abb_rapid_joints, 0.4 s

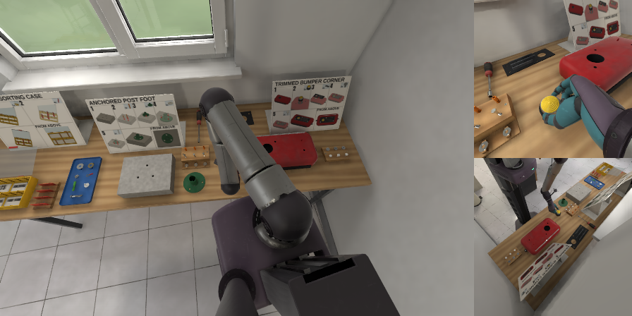R joints -13 86 7 116 31 -74 62, 449 59 59, 56 32 -76, 49 -87 0, 25, tips 15 18 124, 14 74 125, 6 44 69, -10 40 61, -21 40 55. Torso joints 849. Base. Camera 5 136 955, 45 -13 -88, -28 -96 0
MoveAbsJ [-12.9,85.5,6.6,116.3,31.3,-74.4,61.7], vmax, fine, tool0;
g_MoveTo 25.4;
Set_thumb [15.4,18.3,124.4];
Set_index [14.4,73.7,125.2];
Set_middle [6.3,43.7,69.0];
Set_ring [-9.6,39.7,60.6];
Set_little [-20.8,39.8,54.8];
Set_torso [848.6];
Set_base [0.0,0.0,0.0];

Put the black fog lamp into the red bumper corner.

MoveAbsJ [-9.9,73.8,5.1,127.0,28.2,-72.9,61.4], vmax, fine, tool0;
g_MoveTo 10.4;
Set_thumb [16.2,39.8,119.5];
Set_index [17.6,50.7,119.3];
Set_middle [6.3,43.7,64.6];
Set_ring [-9.6,40.6,57.4];
Set_little [-20.9,40.1,52.5];
